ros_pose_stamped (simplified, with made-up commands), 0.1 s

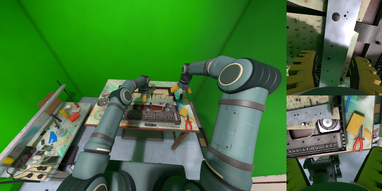R 625 -241 271, 0 0 -100, 0 -100 0, 87. L 699 31 105, -14 -1 -99, -99 -1 14, 54. Camera 90 5 777, 69 4 -72, 6 -100 0
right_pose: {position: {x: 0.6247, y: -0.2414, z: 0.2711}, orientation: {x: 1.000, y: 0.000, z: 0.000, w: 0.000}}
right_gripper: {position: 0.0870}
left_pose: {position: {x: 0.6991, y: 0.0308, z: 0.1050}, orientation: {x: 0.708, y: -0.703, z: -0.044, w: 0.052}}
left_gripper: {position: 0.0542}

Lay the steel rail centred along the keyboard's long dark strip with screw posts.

left_pose: {position: {x: 0.6969, y: 0.0307, z: 0.0902}, orientation: {x: 0.708, y: -0.703, z: -0.044, w: 0.052}}
left_gripper: {position: 0.0529}
